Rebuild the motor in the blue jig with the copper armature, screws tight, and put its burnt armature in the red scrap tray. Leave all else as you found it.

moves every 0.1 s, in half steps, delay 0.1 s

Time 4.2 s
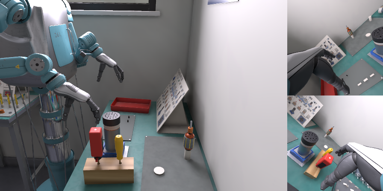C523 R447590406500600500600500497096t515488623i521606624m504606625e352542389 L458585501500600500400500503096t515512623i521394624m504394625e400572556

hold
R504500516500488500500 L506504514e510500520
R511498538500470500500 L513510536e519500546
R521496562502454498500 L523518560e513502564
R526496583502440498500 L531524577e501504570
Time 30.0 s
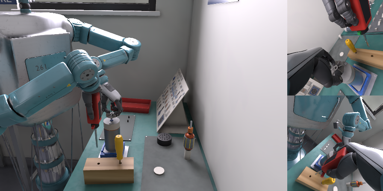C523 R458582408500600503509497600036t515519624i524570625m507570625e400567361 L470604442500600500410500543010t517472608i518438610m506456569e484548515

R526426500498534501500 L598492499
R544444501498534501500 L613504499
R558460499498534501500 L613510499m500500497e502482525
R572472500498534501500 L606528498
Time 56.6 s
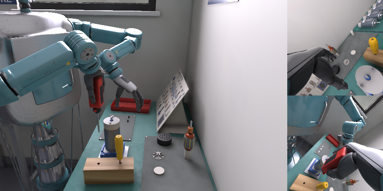C523 R459574413499600506513495599036t515519624i524570626m506570625e402550353 L482599449500600499403500525085t515503625i524403626m506403625e487538522

R494594481497478499500 L437508464500474500500e486516408
R497588488499488498500 L457506477501484502500e488500438
R498568494500494500500 L480502489500492500500e495494467
R499544498
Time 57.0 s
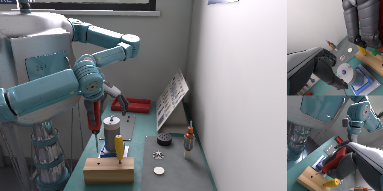C523 R458594408498600505496495600036t515519624i524570626m506570625e399558355 L468601441500600500400500506085t515503625i524403626m506403625e484542502

R500520500
hold
R498498501
hold
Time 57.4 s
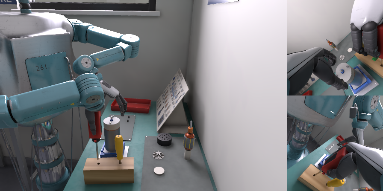C523 R458600408498600505495495600036t515519624i524570626m506570625e398560355 L467601441500600500400500505085t515503625i524403626m506403625e484542500

hold
hold
R502510499 L500518500e500494496
R502520499498500501500 L503534501e499492492
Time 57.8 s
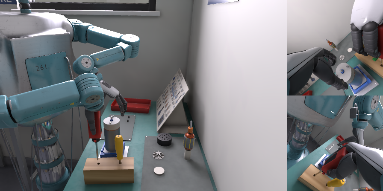C523 R458600408498600505496495600036t515519624i524570626m506570625e398560355 L467602441500600500400500505085t515503625i524403626m506403625e484542500

R500524500 L503538501e497500493
R500524500 L500536500501500502500
R500530500 L500534500
R500538500 L500526500
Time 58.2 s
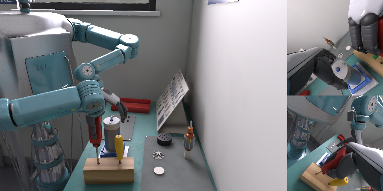C523 R458606408498600504496495600036t515519624i524570626m506570625e398562356 L468610441499600500400499505085t515503625i524403626m506403625e483542499

R500546500 L498514501
R500550500 L500504500
R500542500 L500502500
R500528500
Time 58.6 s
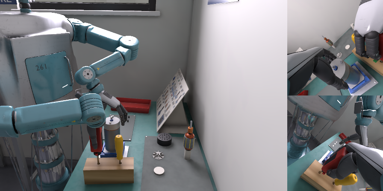C523 R458616408497600505495495600036t515519624i524570626m506570625e397566359 L468613441499600500400499505085t515503625i524403626m506403625e483544499

R500516500
R500510500
hold
hold
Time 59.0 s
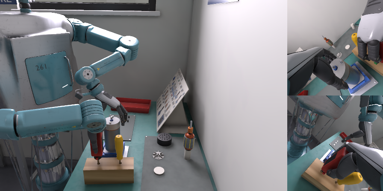C523 R458620408498600505495495600036t515519624i524570626m506570625e397568360 L468613441499600500400499505085t515503625i524403626m506403625e483544499

hold
R499500498t501516497i499492498m500492497 Lt500496500i500504500m500505500
Rt500501500i500499500m500499500
Rt500499500i500501500m500501500 Lm500505500
Rt500499500i500501500m500501500 Lt500497500i500503500m500505500
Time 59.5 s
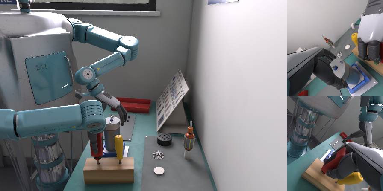C523 R458620408498600505495495600039t515518625i524571626m507572626e397568360 L467613441499600500400499505078t515500625i524407626m506408625e483544499

R500500500t500498500i500502500m500502500 Lt500497500i500503500m500505500
Rt500498500i500502500m500502500 Lt500497500i500503500m500505500
Rt500493499i500509499m500508499 Lt500497500i500503500m500505500
Rt501487499i499516499m500513499 Lt500497500i500503500m500505500
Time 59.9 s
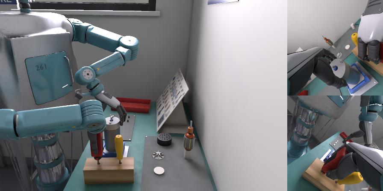C523 R458620408498600504496495600044t515516625i524574626m507574626e397568360 L467613441499600500400499505070t515497625i524410626m506413625e483544499

Rt501487500i499516500m500514500 Lt500497500i500503500m501500500
Rt500493500i499509500 Lt500502500i500503500m500499500
Ri500502500 Li500503500
Li500503500
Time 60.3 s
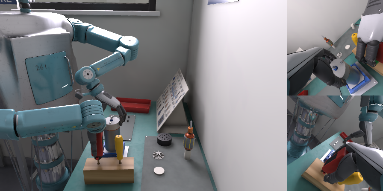C523 R458620408498600504495496600071t515504624i523590625m507589626e397568360 L467613441499600500400499505068t515496625i524413626m507413625e483544499

Li500499500
Lt500496500i500501500m500502500
Lt500491500i500503500m500505499
Lt501487500i500506500m500507499
hold
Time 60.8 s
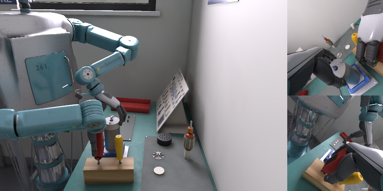C523 R458620408498600504495496600070t515504624i524589625m507589626e397568360 L468613441499600500400499505066t515495625i524414626m506414625e483544499

Lt501487499i500507499m500508499
L500496500
L500490500t500488500
L500486500
L500486500
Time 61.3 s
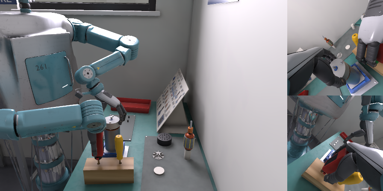C523 R458620408498600504495496600070t515504624i524589625m507589626e397568360 L468612441499600500400499505064t515494624i524415625m506415625e483544499

L500488500
hold
hold
hold
R500480500 L500480500
